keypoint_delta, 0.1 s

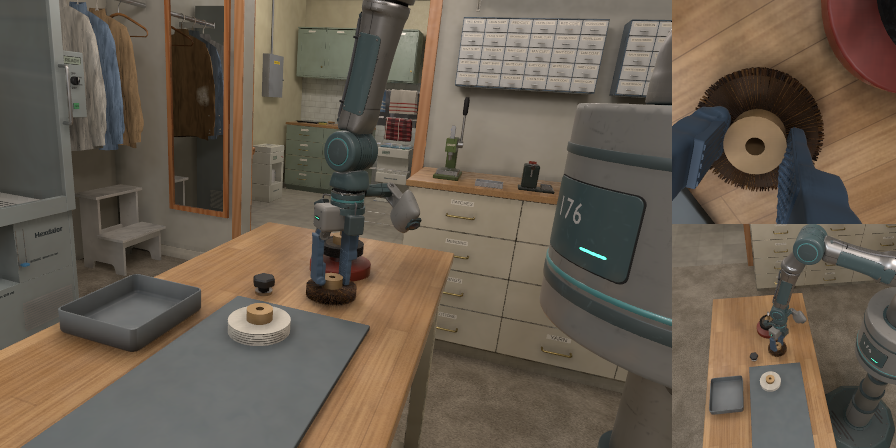R 35 342 853, 0 100 0, 90 0 43, 40. Base. Camera 1202, 2 26 96, 100 -7 0

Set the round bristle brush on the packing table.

R499506500482500491519499509 B500500500
